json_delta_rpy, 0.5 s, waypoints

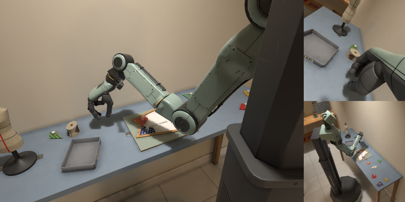R 365 505 77, 0 -1 -100, -6 100 -1, 22, tips 19 36 149, 31 76 150, 8 77 150, -13 48 80. Base. Camera -335 251 552, 86 3 -51, 1 -100 -5

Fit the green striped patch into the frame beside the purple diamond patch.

{"arm": {"position": {"x": -39.7, "y": 189.7, "z": -10.0}, "rotation": {"roll": 0.8, "pitch": -0.1, "yaw": 9.6}, "thumb": {"thumb_x": 0.2, "thumb_y": 0.1, "thumb_z": -0.1}, "index": {"index_x": 0.0, "index_y": 0.0, "index_z": -0.5}, "middle": {"middle_x": 0.0, "middle_y": 0.1, "middle_z": 0.0}, "ring": {"ring_x": 0.0, "ring_y": 0.0, "ring_z": 0.1}}}
